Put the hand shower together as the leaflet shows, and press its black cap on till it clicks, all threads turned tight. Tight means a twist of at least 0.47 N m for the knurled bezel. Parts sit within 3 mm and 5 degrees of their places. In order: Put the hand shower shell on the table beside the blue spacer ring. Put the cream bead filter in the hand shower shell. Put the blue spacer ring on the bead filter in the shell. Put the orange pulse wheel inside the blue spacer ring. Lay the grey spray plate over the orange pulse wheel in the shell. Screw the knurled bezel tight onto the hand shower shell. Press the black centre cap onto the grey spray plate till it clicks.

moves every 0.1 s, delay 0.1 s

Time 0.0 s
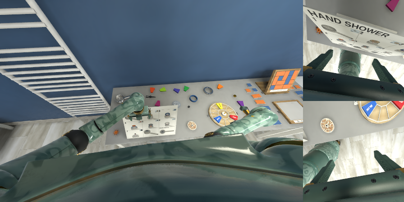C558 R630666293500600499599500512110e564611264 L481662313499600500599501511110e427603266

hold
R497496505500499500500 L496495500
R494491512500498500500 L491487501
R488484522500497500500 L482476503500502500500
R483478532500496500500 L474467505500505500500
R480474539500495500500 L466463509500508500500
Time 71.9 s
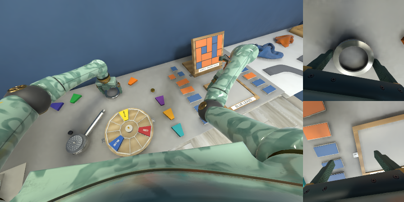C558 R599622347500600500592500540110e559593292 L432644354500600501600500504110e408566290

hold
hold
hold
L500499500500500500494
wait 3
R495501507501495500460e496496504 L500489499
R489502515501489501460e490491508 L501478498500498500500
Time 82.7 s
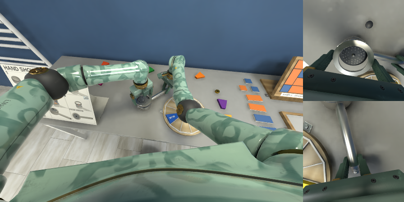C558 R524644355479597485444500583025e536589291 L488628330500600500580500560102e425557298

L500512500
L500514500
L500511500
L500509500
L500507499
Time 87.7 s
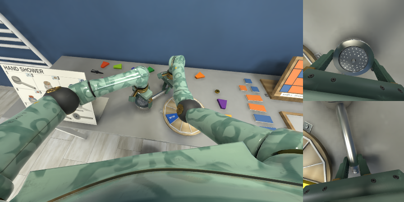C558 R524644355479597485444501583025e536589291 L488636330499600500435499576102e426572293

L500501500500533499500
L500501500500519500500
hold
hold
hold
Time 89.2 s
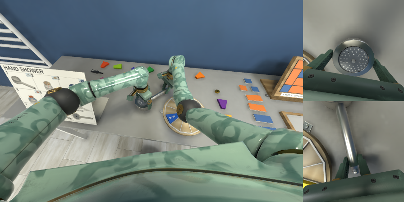C558 R524644355479597485444500583025e536589291 L488636330500600500423500563110e427572293

L500500499500446500500
L500500500500446500500
L500499500500446500500
L500499499500446500500
L500500499500445500500
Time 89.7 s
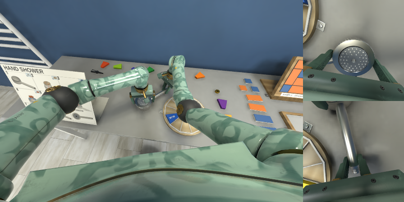C558 R524644355479597485444500583025e536589291 L488636330500600500404500471110e426570293

L500500499500445500500
L500499500500445500500e499493503
L500499500499446500500
L500499500499446500500
L501499499500446500500
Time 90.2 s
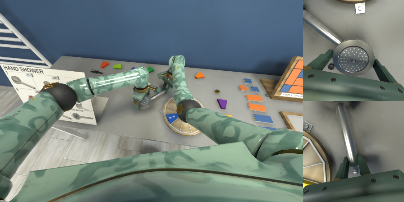C558 R524644355479597485444500583025e536589291 L488636330500600500471500404110e426568295

L500500499500446500500
L500500499500445500500
L500500499500445500500
L500499499500446500500
L500499500500446499500
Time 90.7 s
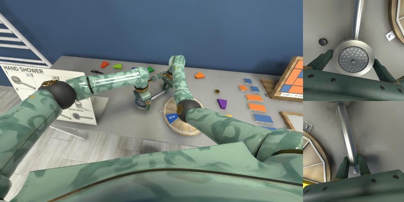C558 R524644355479597485444500583025e536589291 L488636330500600500564500423110e426566295

L500499500500446499500
L500500499499445500500
L500500499499446500500
L500499499500446500500
L500499500500445500500
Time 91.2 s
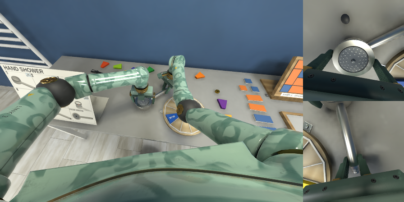C558 R524644355479597485444500583025e536589291 L488636330500600500600500500110e426564296

L500499500500445500500
L500500500500445500500
L500500499500452500500
L500499499500462499500
L500499499500476499500
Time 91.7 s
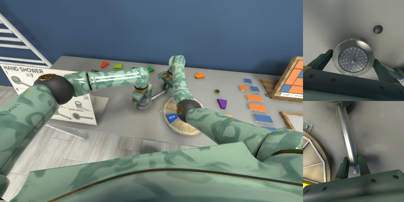C558 R524644355479597485444500583025e536589291 L488636330500600500552500585110e426561297

L500499500500489500500
hold
L500499499500500500500
L499500499500500500487
hold
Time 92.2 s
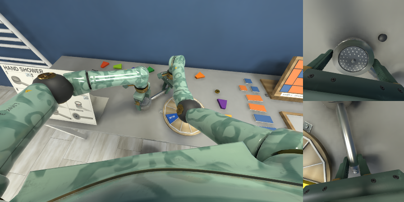C558 R524644355479597485444500583025e536589291 L488636330500600500538500592110e426561297

hold
hold
L500500499500512500494
L500500499500533500500
L500500499500549500500
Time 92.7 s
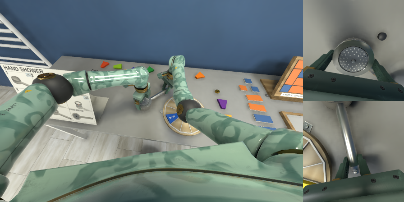C558 R524644355479597485444500583025e536589291 L488636330500600500557500582102e426562297

L500500499500554500500
L500500499500555500500
L500500499501555500500
L500500499501555500500
L500500499500554500500
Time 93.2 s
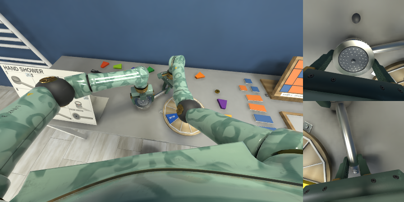C558 R524644355479597485444500583025e536589291 L488636330500600500600500499102e426564296

L500500499500554500500
L500500499500555500500
L500500500500555500500
L500500500501555500500
L500500500501555500500
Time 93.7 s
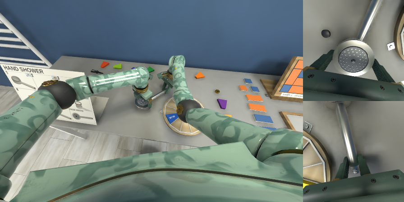C558 R524644355479597485444500583025e536589291 L488636330500600500562500422102e426566295

L500500499501554500500
L500500500501555500500
L500500500501555500500
L500500500501555500500
L500500500501555500500
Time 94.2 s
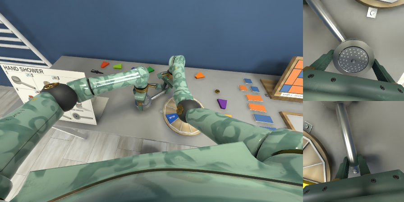C558 R524644355479597485444500583025e536589291 L488636330500600500469500405102e426569294

L500500500501555500500
L500500500501555500500
L500500500501555500500
L500500500501554499500
L500500500501555499500
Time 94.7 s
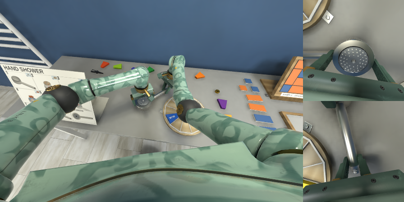C558 R524644355479597485444501583025e536589291 L488636330499600499401499483102e427571293

L500500500501555499500
L500500500501555499500
L500500500500555499500
L500500500500554499500
L500500499500555499500
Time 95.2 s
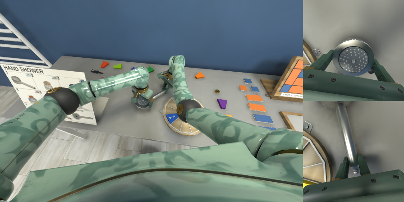C558 R524644355479597485444501583025e536589291 L488636330500600500425500566102e427572293

L500500499500549500500
L500500499500539500500
L500500499500525499500
hold
L500500499500503500500
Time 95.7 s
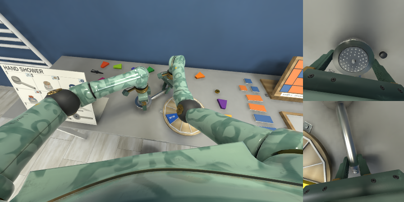C558 R524644355479597485444501583025e536589291 L488637330500600500484500599102e426573292

hold
hold
L500500499500500500510
hold
hold
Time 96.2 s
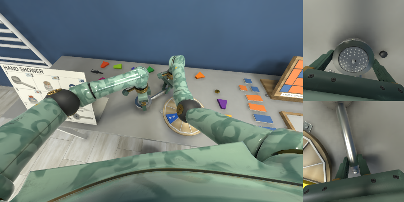C558 R524644355479597485444500583025e536589291 L488637330500600500484500599110e426573292

hold
L500499500500488500500
L501499500500467500500
L501499500499451500500
L500499499499446500500
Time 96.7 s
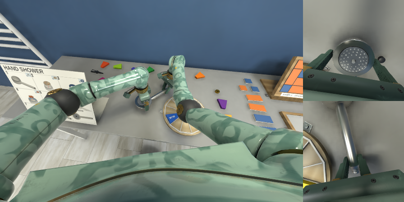C558 R524644355479597485444500583025e536589291 L488637330500600500447500585110e427573292

L499500499500445500500
L499500500500445500500e498494503
L500499500500446500500
L500499500500445500500
L501500499500445500500
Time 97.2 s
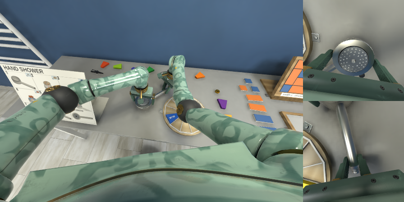C558 R524644355479597485444500583025e536589291 L488636330500600500401500512110e426571293

L500499499500445500500
L500499499499446500500
L500499500499446500500
L500500500500446500500
L500500499500445500500
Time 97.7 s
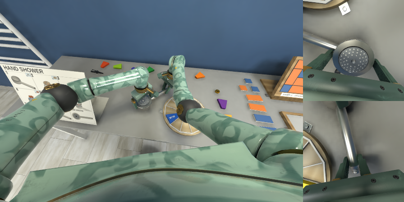C558 R524644355479597485444500583025e536589291 L488636330500600500443500418110e426569294

L500500499500445500500
L500499499500445500500
L500499499500446500500
L500499500499445500500
L500499500499445499500
